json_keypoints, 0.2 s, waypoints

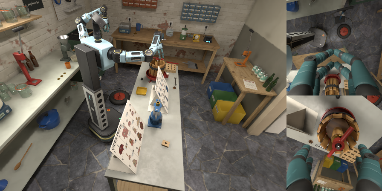R 563 -368 311, 12 -13 -98, 53 84 -5, 112, tips 19 -66 131, 19 66 131, -19 66 131, -19 -66 131. L 363 261 458, 0 0 -100, 94 34 0, 0, tips 19 5 130, 19 -8 130, -19 -6 130, -19 7 131. Base. Camera -740 -1153 1022, 61 45 -66, 63 -77 6
{"right": {"points": [548.0, -352.5, 428.8, 527.5, -423.9, 313.9, 597.9, -312.8, 307.7], "thumb": [18.9, -66.5, 131.0], "index": [18.6, 66.2, 131.2], "middle": [-18.6, 65.7, 131.3], "ring": [-18.6, -66.1, 131.0]}, "left": {"points": [363.1, 261.7, 577.9, 372.2, 264.8, 457.8, 353.4, 258.0, 457.9], "thumb": [18.6, 5.3, 130.4], "index": [18.6, -8.0, 130.3], "middle": [-18.6, -6.4, 130.4], "ring": [-18.6, 6.7, 130.6]}, "base": [0.0, 0.0, 0.000]}

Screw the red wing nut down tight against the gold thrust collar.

{"right": {"points": [514.5, -364.0, 429.6, 549.3, -445.8, 325.6, 564.5, -315.7, 311.7], "thumb": [18.9, -66.1, 131.3], "index": [18.6, 66.1, 131.2], "middle": [-18.6, 65.5, 131.5], "ring": [-18.6, -65.2, 131.3]}, "left": {"points": [363.5, 260.8, 577.6, 372.9, 264.8, 457.7, 354.1, 257.9, 457.6], "thumb": [18.6, 3.4, 129.6], "index": [18.6, -4.1, 128.9], "middle": [-18.6, -3.5, 128.6], "ring": [-18.6, 2.8, 129.5]}, "base": [-0.4, -0.2, 0.000]}
